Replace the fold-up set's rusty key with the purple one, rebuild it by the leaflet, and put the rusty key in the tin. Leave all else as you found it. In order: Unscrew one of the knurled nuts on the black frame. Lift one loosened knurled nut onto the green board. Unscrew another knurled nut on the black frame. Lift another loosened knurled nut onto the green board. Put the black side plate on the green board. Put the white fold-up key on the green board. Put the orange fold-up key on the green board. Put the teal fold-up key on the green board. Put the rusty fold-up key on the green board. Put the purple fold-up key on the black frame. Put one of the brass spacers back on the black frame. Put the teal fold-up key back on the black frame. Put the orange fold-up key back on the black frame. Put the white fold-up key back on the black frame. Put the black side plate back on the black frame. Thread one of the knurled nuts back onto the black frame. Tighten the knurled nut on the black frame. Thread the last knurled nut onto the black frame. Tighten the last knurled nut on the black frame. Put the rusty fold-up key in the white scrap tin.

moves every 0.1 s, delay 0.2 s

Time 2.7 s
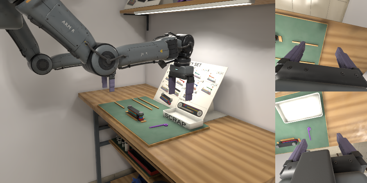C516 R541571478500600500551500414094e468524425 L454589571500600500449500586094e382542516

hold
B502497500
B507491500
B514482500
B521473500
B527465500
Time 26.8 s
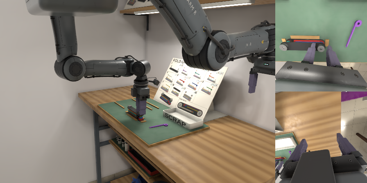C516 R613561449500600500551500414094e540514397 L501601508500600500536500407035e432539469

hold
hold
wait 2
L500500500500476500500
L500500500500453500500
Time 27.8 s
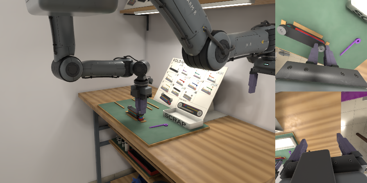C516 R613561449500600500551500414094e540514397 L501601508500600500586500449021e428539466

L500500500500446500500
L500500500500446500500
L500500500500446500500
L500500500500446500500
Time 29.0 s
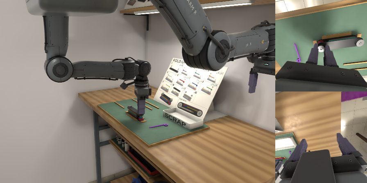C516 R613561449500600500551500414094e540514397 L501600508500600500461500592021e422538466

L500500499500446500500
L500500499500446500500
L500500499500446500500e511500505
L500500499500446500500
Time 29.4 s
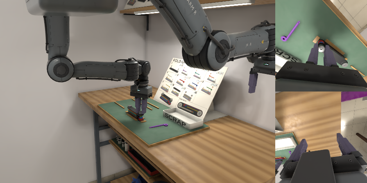C516 R613561449500600500551500414094e540514397 L501600508500600500405500532021e424538468

L500500499500446500500
L500500499500446499500
L500500499500446499500
L500500500500446500500e506501503
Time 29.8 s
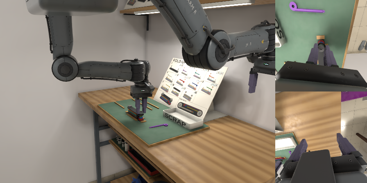C516 R613561449500600500551500414094e540514397 L501600508500600500413500451021e429538470

L501500500499446500500e501501502
L500500500500446500500e500500500
L500500500500446500500e499500499
L500500500500446500500e500500499
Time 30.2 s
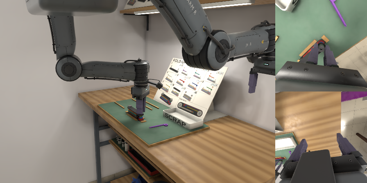C516 R613561449500600500551500414094e540514397 L501600508500600500477500403021e431538471

L500500500500446500500e500500500
L500500500500449500514e500500500
L500500500501468500500
hold
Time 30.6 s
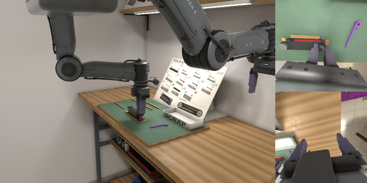C516 R613561449500600500551500414094e540514397 L501600508500600500563500422021e431539471

L500500500500499500500
hold
hold
hold
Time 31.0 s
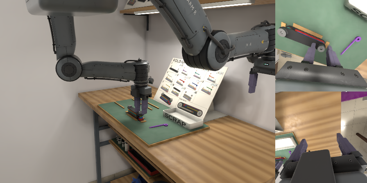C516 R613561449500600500551500414094e540514397 L501600508500600500570500429035e431539471

hold
L500500500500523500500
L500500500500546500500
L500500500500554500500
L500500501500554500500
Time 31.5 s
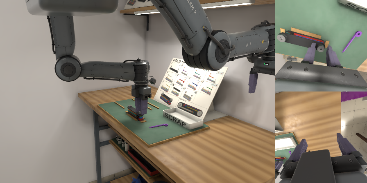C516 R613561449500600500551500414094e540514397 L501600508500600500542500409035e429539470

L500500500500554500500
L500500500500554500500
L500500500499554500500
L500500500499554499500
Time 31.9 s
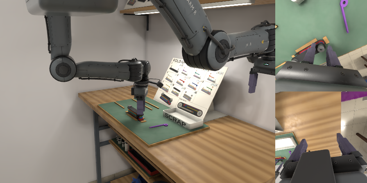C516 R613561449500600500551500414094e540514397 L501600508499600501460500408035e424538468

L500500500500554499500
L500500499500554500500
L500500500500554500500
L500500500500554500500
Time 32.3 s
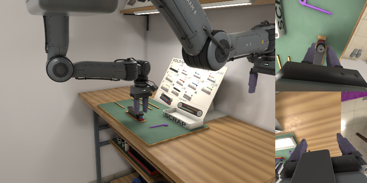C516 R613561449500600500551500414094e540514397 L501600508500600500405500468035e422538466

L500500500500554500500
L500500501499554500500
L500500500499554500500
L500500499500554500500
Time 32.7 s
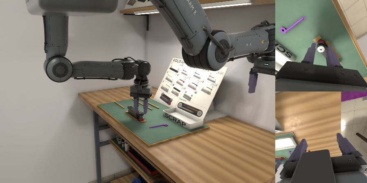C516 R613561449500600500551500414094e540514397 L501600508500600500413500549035e422538465

L500500500500554500500
L500500501500554500500
L501500500500554500500
L500500500500554500500e512500503
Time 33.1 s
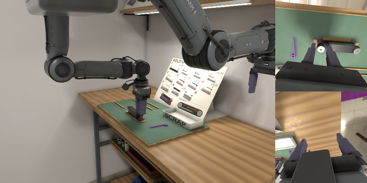C516 R613561449500600500551500414094e540514397 L501600508500600500478500597035e424538464

L500499500499554500500
L500499500499554500500
L500500499500554500500
L500501500500554500500
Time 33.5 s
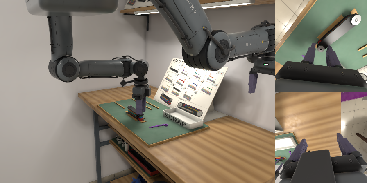C516 R613561449500600500551500414094e540514397 L501600508500600500558500582035e429539466

L500500501500554500500
L500500500500553500500e505500502
L500500500500553501500e501500500
L500500499500554501500e500500499
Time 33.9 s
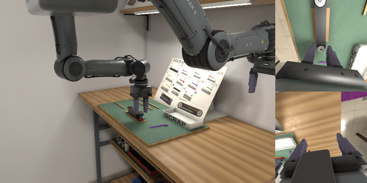C516 R614561449500600500551500414094e540514397 L501600508501600500599499512035e432539468

L501500500500554500500e499500500
L500500500500555500500e499500500
L499500500500555500500e500500500
L500500500500550500500e499500500
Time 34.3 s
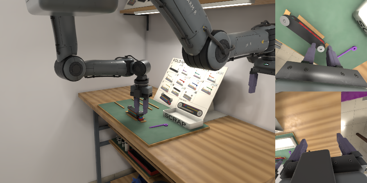C516 R613561449500600500551500414094e540514397 L501600508500600500576500435035e432538468

L500500500500531500500
L500500500
hold
L500500500500500500482
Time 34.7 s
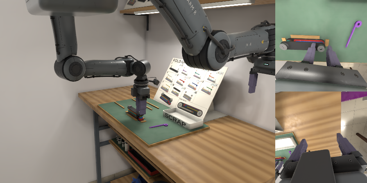C516 R613561449500600500551500414094e540514397 L501600508500600500536500407035e432539469

hold
hold
hold
hold
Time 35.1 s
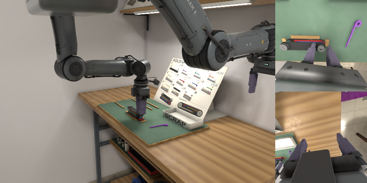C516 R613561449500600500551500414094e540514397 L501600508500600500536501407022e432539469

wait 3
L500500500500477500500
L500500500500454500500
L500500500500446499500
L500500500500445499500
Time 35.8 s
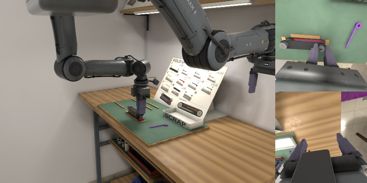C516 R613561449500600500551500414094e540514397 L501600508499600500558500418021e430539467

L500500500500446500500
L500500500500446500500
L500500500500446500500
L500500500500446500500
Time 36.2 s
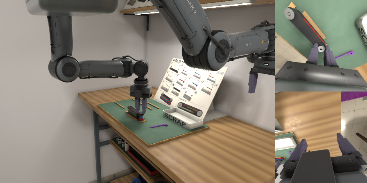C516 R613561449500600500551500414094e540514397 L501600508500600500600500499021e426538465

L500500500500446500500
L500500500500446500500
L500500500500446500500
L500500500500446500500
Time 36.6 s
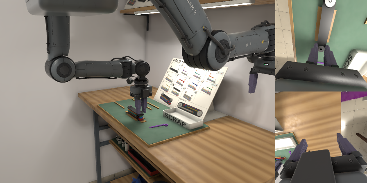C516 R613561449500600500551500414094e540514397 L501600508500600500568500574021e423538464

L500500500500446500500
L500500500500446500500
L500500500500446500500
L500500500500446500500
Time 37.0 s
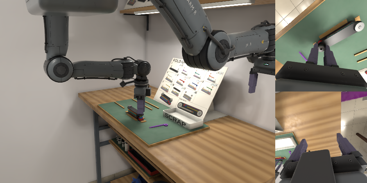C516 R613561449500600500551500414094e540514397 L501600508500600500491500600021e422538465

L500500500500446500500
L500500500500446500500
L500500500500446500500
L500500500500446500500
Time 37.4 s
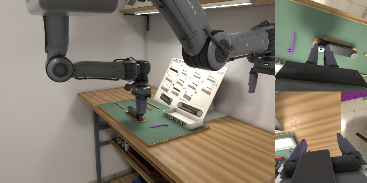C516 R613561449500600500551500414094e540514397 L501600508500600500420500560021e423538466

L500500499500446500500
L500500499500446500500e512500507
L500500500500446500500
L500500500500446500500
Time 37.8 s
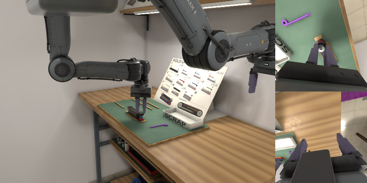C516 R613561449500600500551500414094e540514397 L501600508500600501400500491021e426538469

L500500500500446500500
L500500500500446500500e504500501
L501500499500446500500e500500500
L500500500500446500500e500501499
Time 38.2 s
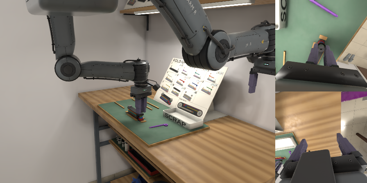C516 R613561449500600500551500414094e540514397 L501600508500600500440500420021e430538471

L500500500500446499500e500501499
L500500500500446500500e500500500
L500500500500445500500e500500500
L500500500500449500500e501500500
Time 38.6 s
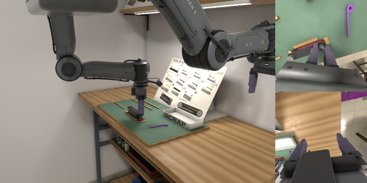C516 R613561449500600500551500414094e540514397 L501600508500600500518500402021e430539471

L500500500500469500500
L500500500500490500500
L500500500500498500500
hold
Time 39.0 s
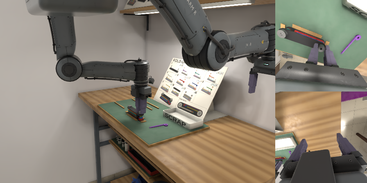C516 R613561449500600500551500414094e540514397 L501600508500600500570500429021e431539471

L500499500
L500498500
L500496500
L500493501
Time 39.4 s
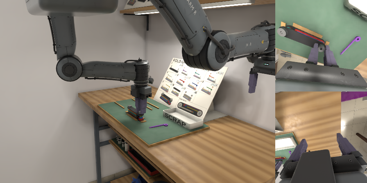C516 R613561449500600500551500414094e540514397 L501600508500600500570500429021e431539472

L500492501e493499510
L500495500e494499505
Le498499500
hold
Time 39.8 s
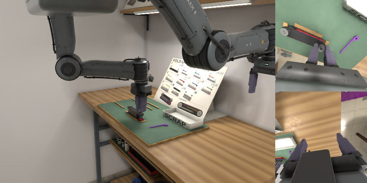C516 R613561449500600500551500414094e540514397 L501597508500600500570500429021e428538476

hold
L502495502500516500500
L505491504500532500500
L506494505500543500500
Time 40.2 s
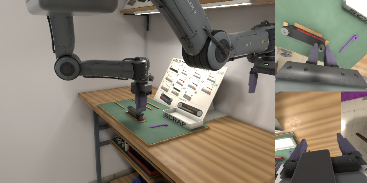C516 R613561449500600500551500414094e540514397 L501597508500600500568500427021e428538476

L507499505500549500500
L507502504500551499500
L507503505500552499500
L508503506500552500500
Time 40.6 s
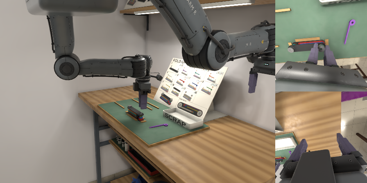C516 R613561449500600500551500414094e540514397 L505595510500600500496500400021e428538474

L508503506500552500500
L508504505500552499500
L507505505500552499500
L507505505500552500500
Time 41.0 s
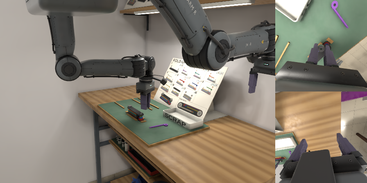C516 R613561449500600500551500414094e540514397 L508596512500600500432500426021e430538471

L507505505500552500500
L507506506500552500500
L507507506500552500500
L508507505500552500500
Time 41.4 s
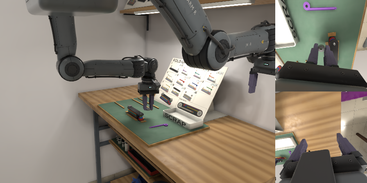C516 R613561449500600500551500414094e540514397 L511599515500600500400500498021e432538471

L507509505499550500500
L505516504499537500500
L503521502500522499500
L501517501500510499500
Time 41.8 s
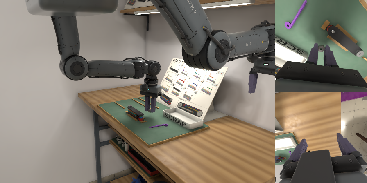C516 R613561449500600500551500414094e540514397 L514603517500600500426500568021e436538473

L500509500
L500504500
L500501500
hold
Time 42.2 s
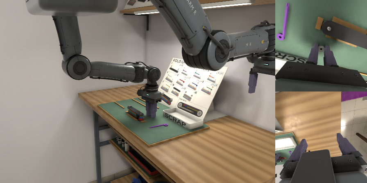C516 R613561449500600500551500414094e540514397 L514609517500600500436501577021e436538474

hold
L500500500500500500514
hold
hold
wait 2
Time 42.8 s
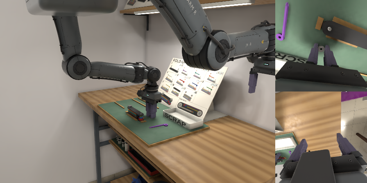C516 R613561449500600500551500414094e540514397 L514609517500600500436501577023e436538474

hold
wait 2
L500487500
L499476501500502500500
L496475502500514501500
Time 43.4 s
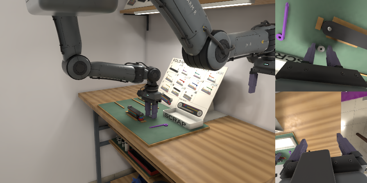C516 R613561449500600500551500414094e540514397 L514607517501600500436501577035e436538474

L492480504500529501500
L489488506500540500500
L487494507500547500500
L486497507500549500500
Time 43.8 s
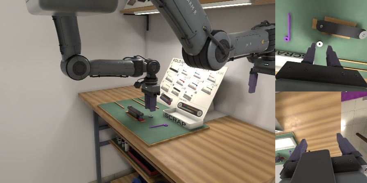C516 R613561449500600500551500414094e540514397 L512599519500600500462500593035e436538472

L486498508500549500500
L486499507500550500500
L487499507500550500500e509499503
L487499508500549501500e510499504
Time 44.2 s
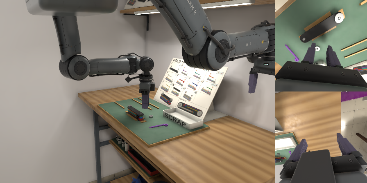C516 R613561449500600500551500414094e540514397 L506597522500600500536500593035e436538471

L486499508500549501500
L486500507500550500500e504499499
L486500507500550500500e500500497
L486500507500550500500e498500496
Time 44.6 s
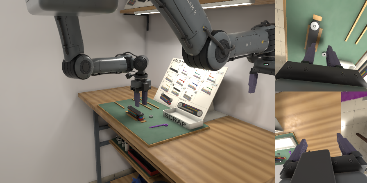C516 R613561449500600500551500414094e540514397 L500597525500600500591500542035e439538472

L486500507500550501500e497500495
L486500508500549501500e497500496
L486500508500550500500e497500497
L487500507500550500500e497500498
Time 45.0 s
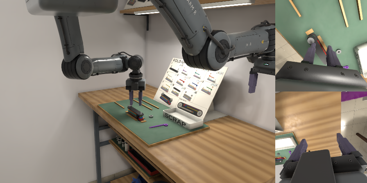C516 R613561449500600500551500414094e540514397 L493597528500600500595500467035e438538470

L487500507500547500500e499500498
L491500505500533500500e500500499
L496500502500517500500e501500501
L499500501500506500500
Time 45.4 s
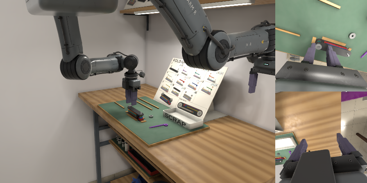C516 R613561449500600500551500414094e540514397 L488597532500600500550500414035e438538469

hold
L500500500500500500500
hold
L500501500
